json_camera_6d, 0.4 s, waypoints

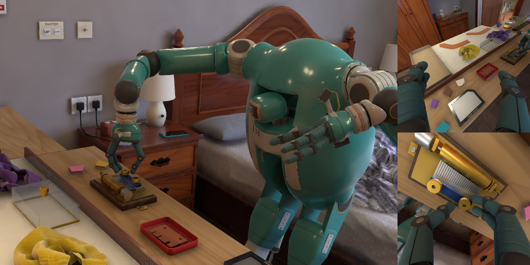R -221 107 1446, -6 95 30, -96 -14 23, 30, tips 0 -24 146, 12 23 147, -12 23 147. L 173 29 990, -93 36 3, -2 -14 99, 126, tips 0 75 145, 12 -74 147, -12 -74 147. Base. Camera 630, 7 -95 -31
{"right": {"position": [-0.221, 0.107, 1.446], "rotation": [-0.259, 0.272, -0.927, -0.964, -0.137, 0.229], "gripper": 0.030, "thumb": [0.000, -0.024, 0.146], "index": [0.012, 0.023, 0.147], "middle": [-0.012, 0.023, 0.147]}, "left": {"position": [0.173, 0.029, 0.990], "rotation": [-0.356, -0.924, -0.142, -0.020, -0.144, 0.989], "gripper": 0.126, "thumb": [0.000, 0.075, 0.145], "index": [0.012, -0.074, 0.147], "middle": [-0.012, -0.074, 0.147]}, "base": [0.000, 0.000, 0.000]}

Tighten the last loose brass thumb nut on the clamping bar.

{"right": {"position": [-0.221, 0.108, 1.448], "rotation": [0.641, 0.273, -0.718, -0.765, 0.143, -0.628], "gripper": 0.030, "thumb": [0.000, -0.024, 0.146], "index": [0.012, 0.023, 0.147], "middle": [-0.012, 0.023, 0.147]}, "left": {"position": [0.173, 0.030, 0.989], "rotation": [-0.353, -0.925, -0.141, -0.011, -0.147, 0.989], "gripper": 0.126, "thumb": [0.000, 0.075, 0.145], "index": [0.012, -0.074, 0.147], "middle": [-0.012, -0.074, 0.147]}, "base": [0.000, 0.000, 0.000]}
